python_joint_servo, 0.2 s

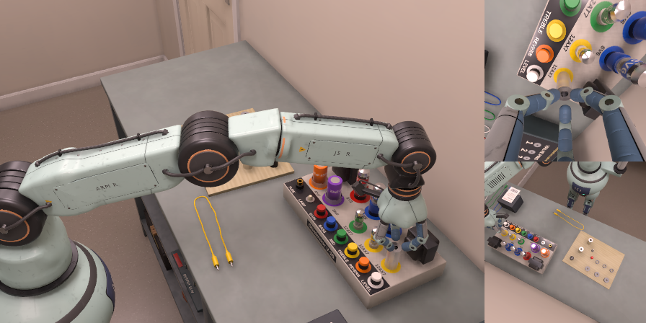R joints 25 64 32 2 75 -25, 647 -308 133, 7 -3 -100, 100 -2 7, 18, tips 0 -17 147, 14 8 147, -15 9 147. Torso joints 308. Base. Camera 84 -777 951, 32 68 -66, 89 -46 -4
arm.servo_j([0.443, 1.115, 0.550, 0.042, 1.317, -0.430])
arm.gripper.move(0.018)
arm.move_thumb(0.000, -0.017, 0.147)
arm.move_index(0.014, 0.008, 0.147)
arm.move_middle(-0.015, 0.009, 0.147)
torso.move(0.308)
base.move(0.000, 0.000, 0.000)

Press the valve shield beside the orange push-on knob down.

arm.gripper.move(0.008)
arm.move_thumb(0.000, -0.015, 0.146)
arm.move_index(0.011, 0.006, 0.146)
arm.move_middle(-0.012, 0.007, 0.146)
